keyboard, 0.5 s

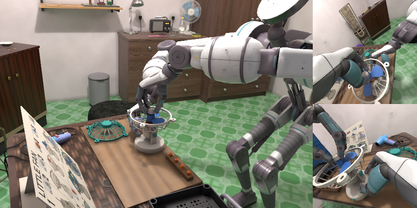R -18 565 985, 36 54 -76, -90 0 -43, 28, tips 23 25 153, 22 91 154, 9 54 91. L 6 436 944, 2 100 0, 94 -2 -33, 17, tips 21 -39 153, 34 -77 155, 9 -78 155. Base. Camera 1338, 2 40 91, 100 -5 0

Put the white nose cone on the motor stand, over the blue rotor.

R> x16 middle 0 2 -5 L> a1 f1 s1 e38 x15 thumb 1 -1 0
